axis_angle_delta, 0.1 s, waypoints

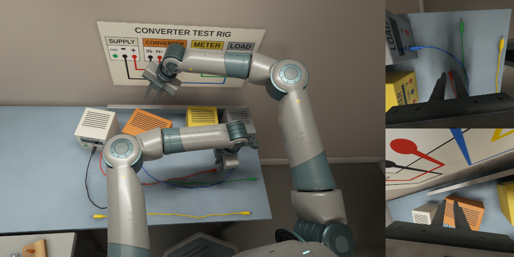R 763 -42 167, 25 28 -93, -70 -61 -37, 23. L 424 -198 51, 0 0 -100, -96 30 0, 23. Base. Camera 196 141 931, 42 -31 -85, -45 -89 10

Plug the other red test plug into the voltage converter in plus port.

right position: 0.0 0.1 0.0; rotation: -0.55 0.83 -0.05 0.3
left position: 0.4 1.6 -3.7; rotation: 0.03 0.03 1.00 2.0
base: 0.0 0.0 0.0
